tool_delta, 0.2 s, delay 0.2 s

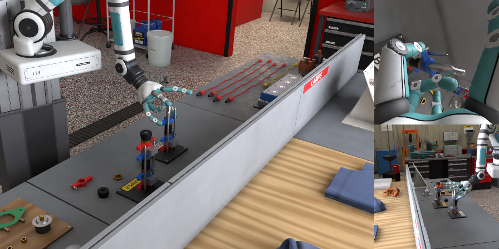R -35 683 1449, 68 59 -45, -37 -25 -89, 125, tips 0 -48 147, 108 -35 132, 67 92 132, -29 40 149, 20 6 93. Camera 1670, 2 44 90, 100 -5 0

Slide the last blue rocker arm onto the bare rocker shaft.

R499500500500500500530t500475498i500500500m500500500r488516499l500500500
